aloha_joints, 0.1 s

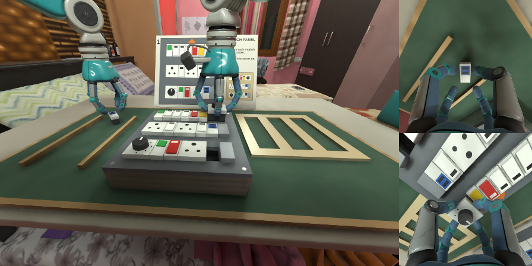R joints 97 6 -81 50 96 -84 51, 506 62 88, 0 0 -100, 98 19 0, 40, tips 0 -27 122, 27 0 123, 0 27 122, -26 0 123. L joints 94 70 -107 90 -74 65 39, 502 381 63, -1 1 -100, 99 12 -1, 45, tips 0 29 123, 29 0 123, 0 -29 123, -29 0 123. Torso joints 393. Camera 166 22 209, 84 21 -50, 24 -97 0
[1.636, 1.221, -1.859, 1.568, -1.298, 1.139, 0.686, 0.36, 0.000, 0.029, 0.123, 0.029, 0.000, 0.123, 0.000, -0.029, 0.123, -0.029, 0.000, 0.123, 1.687, 0.105, -1.408, 0.877, 1.674, -1.468, 0.897, 0.32, 0.000, -0.027, 0.122, 0.027, 0.000, 0.123, 0.000, 0.027, 0.122, -0.026, 0.000, 0.123, 0.393]

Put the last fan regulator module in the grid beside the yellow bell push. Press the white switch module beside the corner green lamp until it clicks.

[1.620, 1.212, -1.862, 1.564, -1.306, 1.122, 0.690, 0.36, 0.000, 0.029, 0.123, 0.029, 0.000, 0.123, 0.000, -0.029, 0.123, -0.028, 0.000, 0.123, 1.697, 0.103, -1.443, 0.873, 1.704, -1.445, 0.895, 0.21, 0.000, -0.026, 0.122, 0.025, 0.000, 0.122, 0.000, 0.025, 0.122, -0.024, 0.000, 0.122, 0.392]
